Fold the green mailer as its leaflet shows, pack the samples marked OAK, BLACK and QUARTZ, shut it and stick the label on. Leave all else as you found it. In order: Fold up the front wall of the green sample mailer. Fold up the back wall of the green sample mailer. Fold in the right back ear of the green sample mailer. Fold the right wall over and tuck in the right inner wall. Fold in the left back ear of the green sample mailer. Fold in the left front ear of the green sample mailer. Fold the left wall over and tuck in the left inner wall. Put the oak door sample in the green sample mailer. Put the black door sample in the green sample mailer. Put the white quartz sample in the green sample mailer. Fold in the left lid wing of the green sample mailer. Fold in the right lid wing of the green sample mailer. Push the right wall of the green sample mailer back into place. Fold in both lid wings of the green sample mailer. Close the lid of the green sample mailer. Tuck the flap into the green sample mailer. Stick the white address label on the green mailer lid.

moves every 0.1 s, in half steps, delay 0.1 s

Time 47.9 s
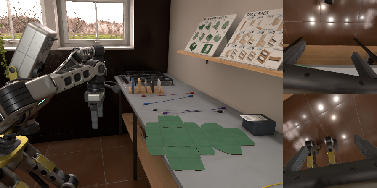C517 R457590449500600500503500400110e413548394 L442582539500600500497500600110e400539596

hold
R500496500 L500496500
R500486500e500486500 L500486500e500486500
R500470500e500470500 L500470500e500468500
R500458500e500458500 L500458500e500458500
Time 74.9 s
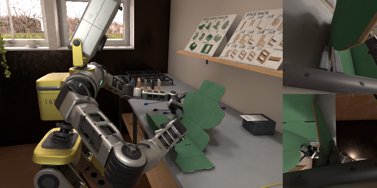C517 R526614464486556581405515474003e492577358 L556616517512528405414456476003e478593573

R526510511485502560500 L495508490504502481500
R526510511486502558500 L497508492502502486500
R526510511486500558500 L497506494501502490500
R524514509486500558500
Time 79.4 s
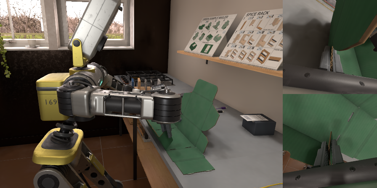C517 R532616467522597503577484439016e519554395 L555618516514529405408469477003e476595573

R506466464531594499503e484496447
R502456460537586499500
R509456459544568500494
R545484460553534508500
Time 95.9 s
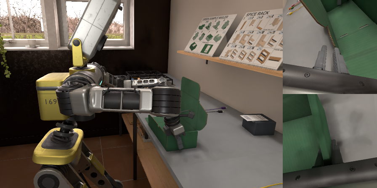C517 R545627463531595508525500403009e518549392 L549610539526553419423562516016e462586586

L516500507546532428494
L517508497542528438500
L521516484534522449500
L524536462519512471500e510516490
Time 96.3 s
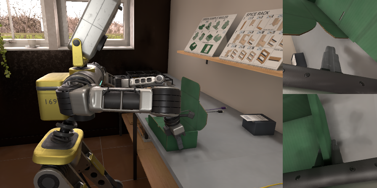C517 R545627463531595508525500403009e518549392 L552611540540562432469579554000e459586587

L520546450507504490500e516522483
L492532462504496496500
L460512481508490494500
L446500488514486491500
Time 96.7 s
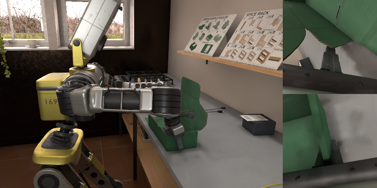C517 R545627463531595508525500403009e518549392 L554618532546562436483576563000e460589585

L447498480518486492500
L454500467522488494500
L462500459525490496500
L473500453527492498500
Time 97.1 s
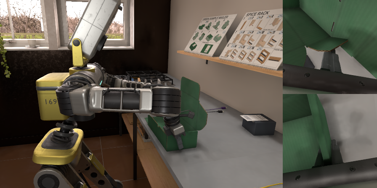C517 R545627463531595508525500403009e518549392 L543618527555567451481568571000e451583591

L487500449525494499500
L500500448528494499500
L511500447533496500500
L525500453535496500500
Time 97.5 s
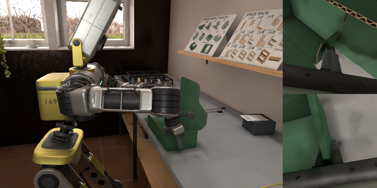C517 R545627463531595509526500403009e518549392 L540618517559575468478552582000e458591585

L537500458538496500500
L546502469541496503500
L547502479540498504500
L532500489526500505500
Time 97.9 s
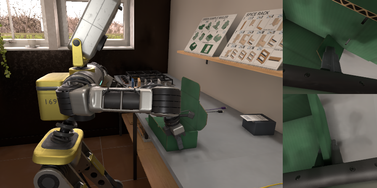C517 R545627463531595508525500403009e518549392 L547618508559581493475527593000e478597570

L506500500504500501500
L470500521476502499500
L440498543456506503500
L431492564458508513500
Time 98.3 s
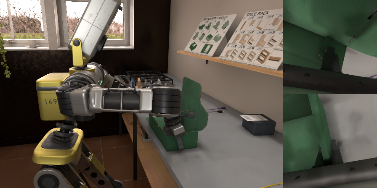C517 R546627463531595508524500403009e518549392 L548618508557582496475523594000e480596568

L429484576470512524500e404434594
L419478572483514533500e423416579
L406478562490516537500e431420559
L397482546494516536500e438422543
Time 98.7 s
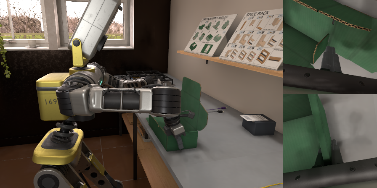C517 R546627463531595508525500403009e518549392 L532615523543586472476540588000e459585588

L395488530497514533500e440426534
L405502499498510523500
L424518470
L462530450500502506500
